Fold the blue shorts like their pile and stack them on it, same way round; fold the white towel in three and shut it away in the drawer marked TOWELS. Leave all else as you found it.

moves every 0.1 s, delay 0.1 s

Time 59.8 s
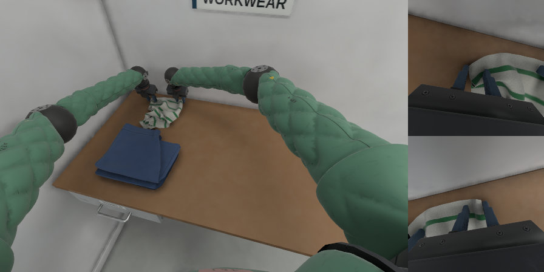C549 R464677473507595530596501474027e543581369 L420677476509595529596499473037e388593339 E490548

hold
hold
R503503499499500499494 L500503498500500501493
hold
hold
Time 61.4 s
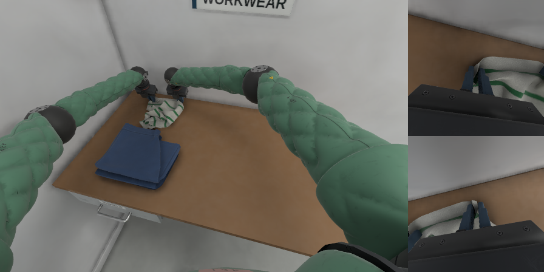C549 R464677473508595531596501473012e542581369 L420677476509595530596499473012e387593339 E490548

L499503498500500501500
R502504498
R502504498500500500495 L498503498500500501495
hold
hold
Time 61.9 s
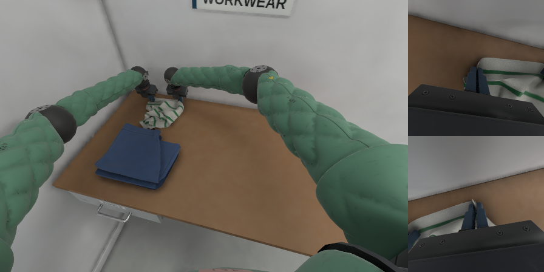C549 R464677473508595530596501473006e542581369 L420677476509595530596499473003e388593339 E490548

hold
hold
R502504499499500499490
hold
hold
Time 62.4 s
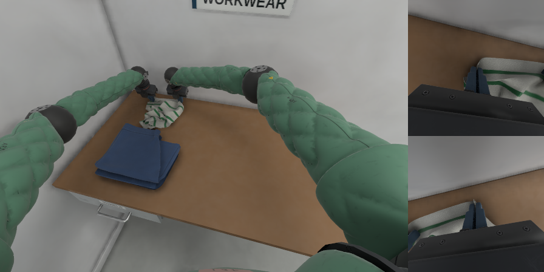C549 R464677473508595530596500473003e541581369 L420677476509595530596499473003e388593339 E490548

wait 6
R502500497 L499499498
R502495496 L499495497
R501487494 L499486496
R501477491 L499476494e503491505
R502468489 L500468493
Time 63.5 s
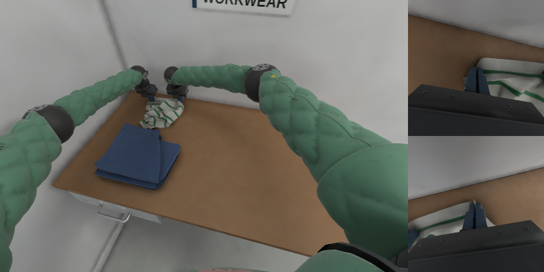C549 R464674471508595529596500473003e546577368 L420674474509595529596500473003e384590336 E490548

R502466488 L501465493
R502466489 L501465493
R502468490 L500465495
R503466491 L500465495
R503464490 L502463495e503485505
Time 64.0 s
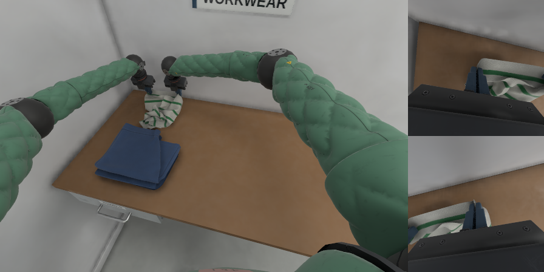C549 R464659467508595530596500474003e553569371 L420660472509595530596500473003e376584336 E490548

R504459489 L502459494
R505456489 L503454494
R506452488 L503451493
R507451488 L503450493e504481506
R507449488 L504447493e504479506
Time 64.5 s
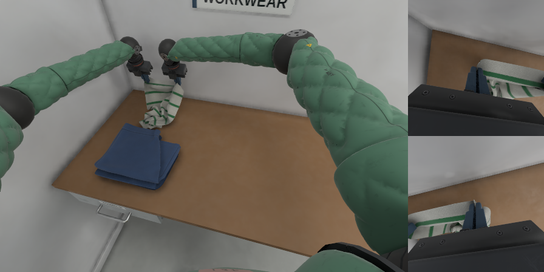C549 R466635461508595530596500474003e564553371 L422636469509595530596500473003e368572334 E490548

R508448488 L505446493e506478507
R509449489 L505447493
R509449489 L505447494
R509450490 L504449494
R509450490 L505448494e510480507
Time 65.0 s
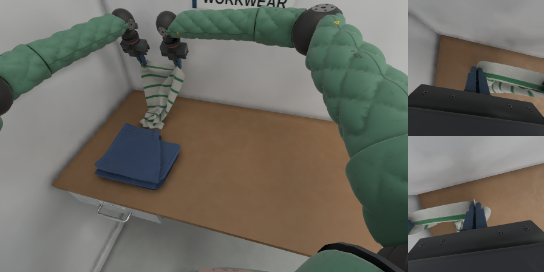C549 R469609455508595530596500474003e572539370 L424609466509595530596499473003e365559334 E490548

R509454491 L506452494e511480507
R509456492 L505454494e512482508
R510458493 L505457495e513485507
R510458493 L506456495e515484509
R511458493 L506456495e515483508
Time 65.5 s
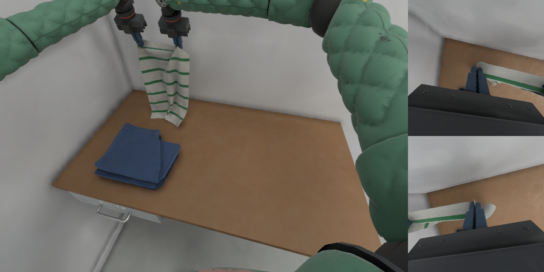C549 R472586451507595530596501474003e578528367 L428586464509595529596499473003e365548334 E490548

R512458493 L507456494e516482509
R513455494 L507454495e517480509
R513456493 L507454494
R513458493 L507457494
R512461494 L506459495
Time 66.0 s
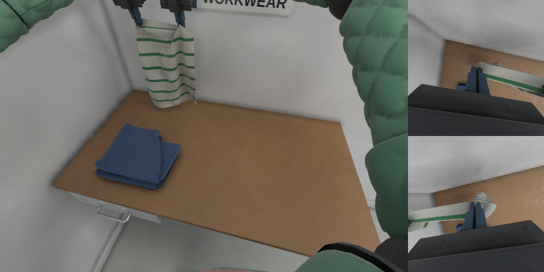C549 R477563448507595530596501474003e582518364 L432564461509595529596499473003e368538335 E490548

R511464495 L505462496
R511467495 L505465496e518483507
R510471495 L504471496
R509476496 L502475496
R507483497 L500481498
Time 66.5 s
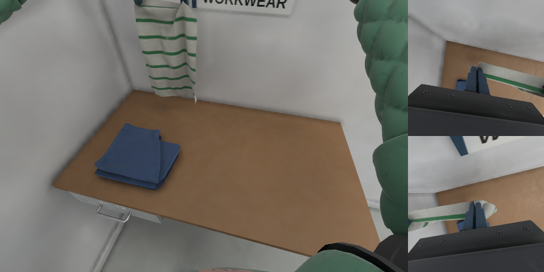C549 R481548446507595530596501474003e584511362 L436548459509595529596499473003e371530336 E490548

R505488497 L499487499
L497494499
R503498499 L496497499
hold
hold
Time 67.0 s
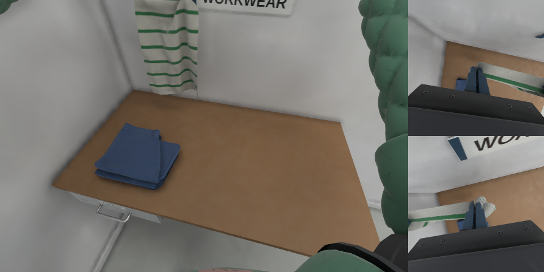C549 R482543446507595530596501474003e585509361 L438543459510595529596499472003e373527336 E490548

hold
hold
hold
hold
hold
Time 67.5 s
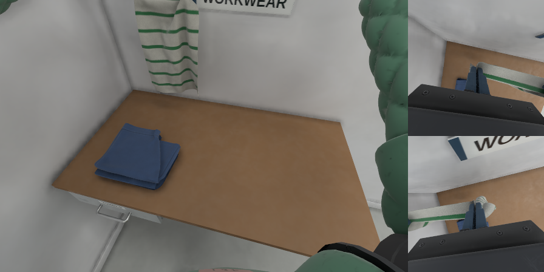C549 R482543446507595530596501474003e585509361 L438543459510595529596499472003e373527336 E490548

hold
hold
hold
hold
hold
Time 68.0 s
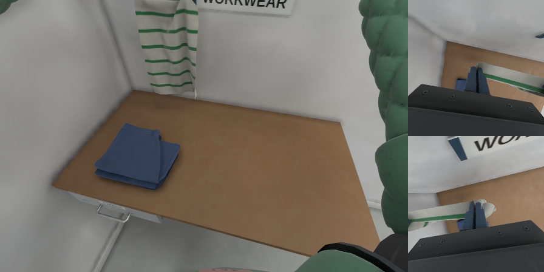C549 R482543446507595530596501474003e585509361 L438543459510595529596499472003e373527336 E490548

hold
hold
hold
hold
hold
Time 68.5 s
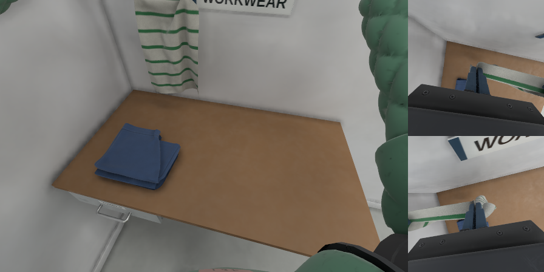C549 R482543446507595530596501474003e585509361 L438543459510595529596499472003e373527336 E490548

hold
hold
hold
hold
hold
